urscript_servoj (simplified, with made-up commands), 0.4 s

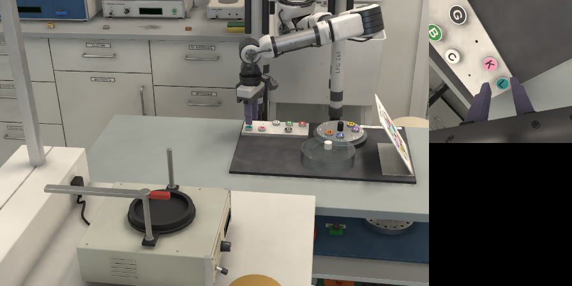R joints -46 108 92 127 77 78 28, 601 -116 62, 0 1 -100, 95 -30 0, 32. Torso joints 623. Camera 2354 98 909, -87 -17 -47, -17 98 -4
servoj([-0.8052, 1.8857, 1.6042, 2.2222, 1.3387, 1.3695, 0.4876])
rq_move(182)
set_torso([0.623])

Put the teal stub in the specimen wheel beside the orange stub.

servoj([-0.7723, 1.8721, 1.6377, 2.2211, 1.3685, 1.3497, 0.4498])
